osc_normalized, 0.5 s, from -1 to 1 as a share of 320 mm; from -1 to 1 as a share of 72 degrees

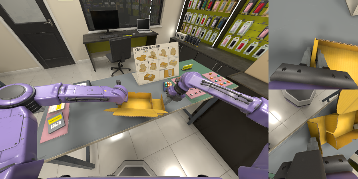R 476 -204 53, 1 37 -93, 5 93 37, 0. L 521 94 24, 51 8 -86, -2 -99 -11, 21. Base. Head 0 46. Camera 127 0 533, 70 0 -72, 0 -100 0

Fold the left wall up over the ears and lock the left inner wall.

[0.001, -0.015, -0.056, 0.015, -0.003, 0.000, 1.00, 0.000, 0.000, 0.000, 0.000, 0.000, 0.000, 0.57, 0.000, 0.000, -0.001, 0.000, 0.000]
